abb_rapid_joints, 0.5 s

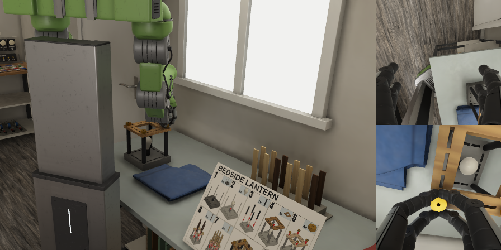R joints -13 3 37 73 118 150 63, 513 -96 206, 0 0 -100, 36 93 0, 0, tips 19 -6 146, 18 6 145, -18 6 145, -18 -5 145. L joints 30 -3 84 38 105 165 -146, 469 423 340, 0 -1 -100, 75 -66 0, 126, tips 18 74 147, 18 -74 147, -18 -74 147, -18 74 147. Torso joints 835. Base. Camera -1096 -680 826, 90 27 -34, 29 -95 4
T_ROB_R: MoveAbsJ [-13.1,3.5,37.4,72.7,118.3,149.6,62.6], vmax, fine, tool0;
T_ROB_R: g_MoveTo 0.0;
T_ROB_R: Set_thumb [18.9,-5.9,145.6];
T_ROB_R: Set_index [18.4,5.7,145.3];
T_ROB_R: Set_middle [-18.4,6.5,145.4];
T_ROB_R: Set_ring [-18.4,-5.1,145.3];
T_ROB_L: MoveAbsJ [30.2,-3.3,83.8,37.5,105.3,164.8,-146.3], vmax, fine, tool0;
T_ROB_L: g_MoveTo 126.1;
T_ROB_L: Set_thumb [18.4,74.0,146.6];
T_ROB_L: Set_index [18.4,-74.1,146.5];
T_ROB_L: Set_middle [-18.4,-74.1,146.5];
T_ROB_L: Set_ring [-18.4,74.1,146.5];
Set_torso [835.1];
Set_base [0.0,0.0,0.0];

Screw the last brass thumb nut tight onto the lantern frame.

T_ROB_R: MoveAbsJ [-13.0,9.5,24.2,82.2,113.2,155.7,120.1], vmax, fine, tool0;
T_ROB_R: Set_thumb [18.6,1.5,142.1];
T_ROB_R: Set_index [18.4,-5.6,139.8];
T_ROB_R: Set_middle [-18.4,-4.5,140.4];
T_ROB_R: Set_ring [-18.4,5.1,140.4];
